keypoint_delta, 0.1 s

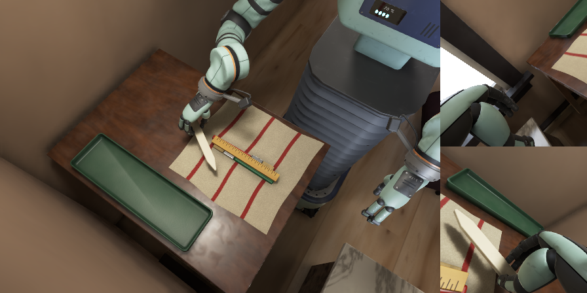R -50 645 367, -1 100 1, -86 0 -51, 17, tips 13 23 105, 18 53 105, 4 52 105. L 325 572 152, 0 100 0, 57 0 82, 42, tips 13 -12 104, 18 -66 105, 4 -67 105. Base. Camera 703, 2 90 44, 100 -2 0

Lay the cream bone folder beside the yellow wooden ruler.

R536499482487499495518499503t502515496i499492498m500494498 L500500500497500497502500504t500500500i500499500m500500500 B500500500
